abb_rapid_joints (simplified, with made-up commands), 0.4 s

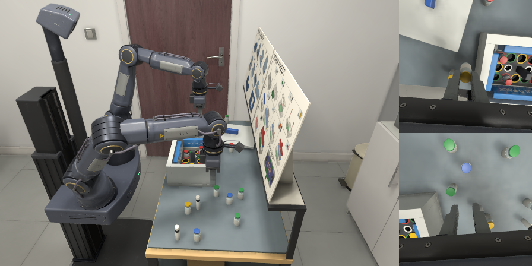R joints 8 35 28 70 -35 86 21, 544 -205 124, -1 0 -100, 1 -100 0, 24. L joints -36 24 -26 81 -10 82 14, 475 164 171, 0 0 -100, 1 -100 0, 18. Torso joints 432. Base. Camera 559 -954 774, -7 85 -52, 100 7 -2
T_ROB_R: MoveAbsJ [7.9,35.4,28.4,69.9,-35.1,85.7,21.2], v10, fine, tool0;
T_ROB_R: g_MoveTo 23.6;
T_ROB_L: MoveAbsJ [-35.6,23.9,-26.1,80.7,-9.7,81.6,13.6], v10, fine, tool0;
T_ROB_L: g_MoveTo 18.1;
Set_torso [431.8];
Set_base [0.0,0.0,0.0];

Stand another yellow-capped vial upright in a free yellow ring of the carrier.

T_ROB_R: MoveAbsJ [12.1,44.1,27.7,55.9,-38.7,87.8,11.4], v300, fine, tool0;
T_ROB_L: MoveAbsJ [-44.4,27.5,-24.8,81.7,-7.6,80.5,23.8], v300, fine, tool0;
T_ROB_L: g_MoveTo 0.0;
Set_base [0.0,-0.1,0.0];
